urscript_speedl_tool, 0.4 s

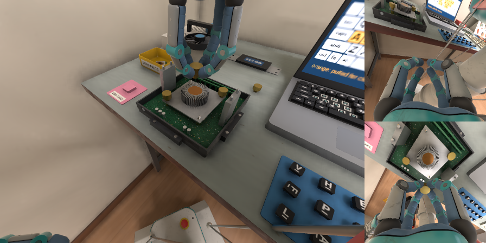R 20 94 183, -1 100 1, 70 1 -71, 13, tips 0 -14 122, 13 0 122, 0 13 123, -13 0 123. L -126 194 -26, 81 26 52, 41 -89 -19, 13, tips 0 14 123, 13 0 124, 0 -13 124, -13 0 123. Base. Head -21 50. Camera 1066, 0 77 64, 100 0 0

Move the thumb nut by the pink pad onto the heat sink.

speedl(in_tool([-0.007, 0.042, 0.103, -0.01, 0.00, -0.19]), a=5) # right
rq_move(254) # right
set_thumb([0.000, 0.000, 0.000]) # right
set_index([0.000, 0.000, 0.000]) # right
set_middle([0.000, 0.000, 0.000]) # right
set_ring([0.000, 0.000, 0.000]) # right
speedl(in_tool([0.000, 0.000, 0.000, 0.00, 0.00, 0.00]), a=5) # left
rq_move(228) # left
set_thumb([0.000, 0.000, 0.000]) # left
set_index([0.000, 0.000, 0.000]) # left
set_middle([0.000, 0.000, 0.000]) # left
set_ring([0.000, 0.000, 0.000]) # left
set_base([0.000, 0.000, 0.000])
set_head([0.00, 0.00])
